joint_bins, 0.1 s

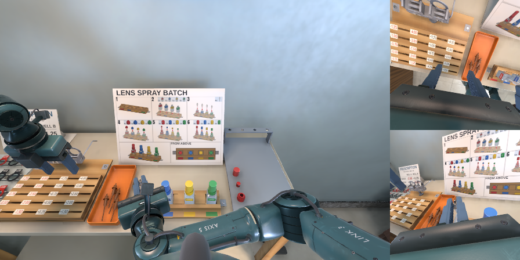R joints 48 1 -99 103 -28 -83 86, 398 157 930, 89 38 -26, 40 -92 1, 10. L joints 32 67 -26 112 71 -100 -148, 415 377 963, 10 1 -99, 2 -100 -1, 60. Torso joints 425. Base. Head 0 40. Camera 114 0 1362, 76 0 -64, 0 -100 0

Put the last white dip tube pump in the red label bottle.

126 128 127 125 126 130 131 1 128 128 128 128 128 128 128 140 128 128 128 128 128 128
